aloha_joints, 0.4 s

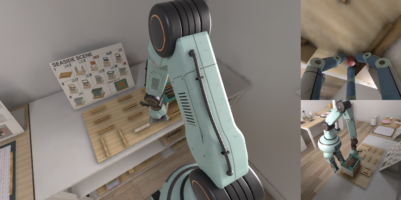R joints 6 38 126 -47 12 126, 379 -82 30, 3 -17 -99, 7 -98 17, 27, tips 0 -21 146, 19 11 147, -18 11 147. Torso joints 311. Base. Head -30 52. Camera 34 173 756, 53 -30 -79, -50 -87 0
[0.102, 0.655, 2.203, -0.819, 0.215, 2.203, 0.19, 0.000, -0.021, 0.146, 0.019, 0.011, 0.147, -0.018, 0.011, 0.147, 0.311, 0.000, 0.000, 0.000, -0.519, 0.914]

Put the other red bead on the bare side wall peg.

[0.102, 0.656, 2.202, -0.823, 0.215, 2.206, 0.00, 0.000, -0.007, 0.140, 0.000, 0.000, 0.137, 0.000, 0.000, 0.137, 0.311, 0.000, 0.000, 0.000, -0.518, 0.914]
